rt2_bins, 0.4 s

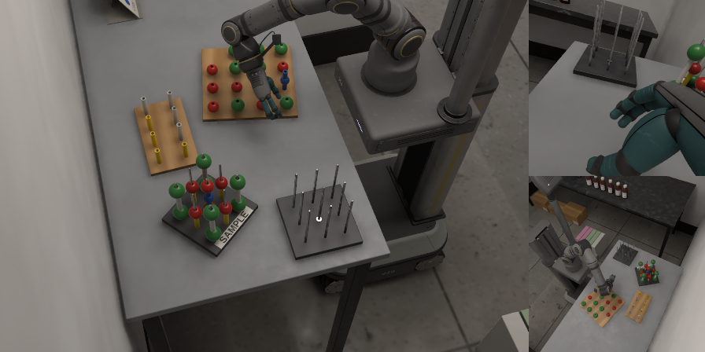R 377 30 99, -48 15 -87, 29 96 0, 47, tips 13 9 104, 18 69 105, 3 69 105. Base. Camera 718 1083 1484, -15 -52 -84, -96 27 1

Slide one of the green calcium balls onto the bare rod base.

0 124 96 117 129 128 144 105 128 128 128 128 128 128 128 128 128 128 128 128
